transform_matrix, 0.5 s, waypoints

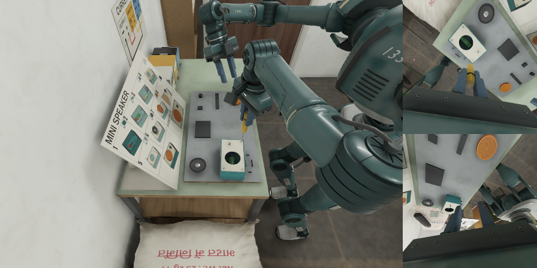R 457 -133 1020, -31 39 -87, -77 -64 -1, 37. L 414 69 1021, 1 -1 -100, 51 -86 1, 16. Base. Camera 517 496 1489, 5 -62 -78, -100 -4 -3
right matrix: 0.556 -0.770 -0.312 0.457 -0.667 -0.638 0.385 -0.133 -0.495 -0.006 -0.869 1.020; gripper: 0.037
left matrix: 0.861 0.509 0.008 0.414 0.509 -0.861 -0.006 0.069 0.004 0.009 -1.000 1.021; gripper: 0.016
base: 0.000 0.000 0.000

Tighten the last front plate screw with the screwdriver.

right matrix: 0.556 -0.771 -0.311 0.457 -0.667 -0.637 0.386 -0.133 -0.496 -0.007 -0.869 1.021
left matrix: 0.284 0.959 0.006 0.413 0.959 -0.284 -0.006 0.051 -0.004 0.008 -1.000 1.012; gripper: 0.000
